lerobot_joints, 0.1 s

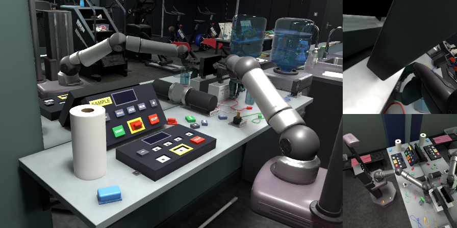R joints 36 62 -38 42 11 52 40, 495 -599 18, 0 0 -100, -2 -100 0, 32, tips 15 22 124, 24 69 125, 6 70 125, -10 40 66, -21 39 59. Torso joints 477. Base. Camera -30 942 514, 48 -80 -36, -85 -53 5
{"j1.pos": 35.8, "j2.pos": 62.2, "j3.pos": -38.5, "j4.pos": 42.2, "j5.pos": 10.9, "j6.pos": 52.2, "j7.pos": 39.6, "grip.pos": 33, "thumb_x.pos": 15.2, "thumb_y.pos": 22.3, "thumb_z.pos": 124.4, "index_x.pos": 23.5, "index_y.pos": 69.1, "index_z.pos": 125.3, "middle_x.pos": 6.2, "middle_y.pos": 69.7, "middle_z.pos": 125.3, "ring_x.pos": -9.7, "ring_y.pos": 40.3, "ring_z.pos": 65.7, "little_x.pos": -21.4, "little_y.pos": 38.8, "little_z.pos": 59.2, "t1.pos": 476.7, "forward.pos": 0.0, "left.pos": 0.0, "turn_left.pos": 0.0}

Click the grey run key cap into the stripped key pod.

{"j1.pos": 35.8, "j2.pos": 62.2, "j3.pos": -38.5, "j4.pos": 42.2, "j5.pos": 10.9, "j6.pos": 52.1, "j7.pos": 39.6, "grip.pos": 17, "thumb_x.pos": 16.2, "thumb_y.pos": 37.2, "thumb_z.pos": 121.3, "index_x.pos": 22.6, "index_y.pos": 62.1, "index_z.pos": 123.8, "middle_x.pos": 6.2, "middle_y.pos": 63.7, "middle_z.pos": 123.4, "ring_x.pos": -9.7, "ring_y.pos": 40.4, "ring_z.pos": 62.7, "little_x.pos": -20.4, "little_y.pos": 38.8, "little_z.pos": 56.7, "t1.pos": 476.7, "forward.pos": -0.1, "left.pos": -0.1, "turn_left.pos": 0.0}
